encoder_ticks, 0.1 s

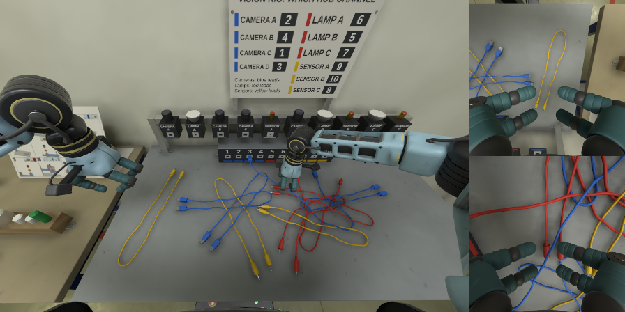R joints 98 44 -116 98 -87 69 63, 482 -198 48, -1 -1 -100, -99 17 1, 25, tips 19 -21 109, 19 20 109, -19 20 109, -19 -21 109. L joints 87 80 -66 131 -77 106 143, 346 287 236, -1 0 -100, 0 100 0, 25, tips 19 21 109, 19 -21 109, -19 -21 109, -19 21 109. Torso joints 733. Base. Head 0 47. Camera 133 1 573, 68 0 -73, 0 -100 0
3160,2544,728,3164,1057,2835,2760,25,19,-21,109,19,20,109,-19,20,109,-19,-21,109,3036,2954,1294,3533,1177,3254,3670,25,19,21,109,19,-21,109,-19,-21,109,-19,21,109,733,0,0,2048,2048,2579

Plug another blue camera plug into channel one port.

3156,2526,732,3155,1059,2834,2769,25,19,-21,109,19,20,109,-19,21,109,-19,-21,109,3036,2954,1294,3533,1177,3254,3670,26,19,21,109,19,-21,109,-19,-21,109,-19,20,109,733,0,0,2048,2048,2579
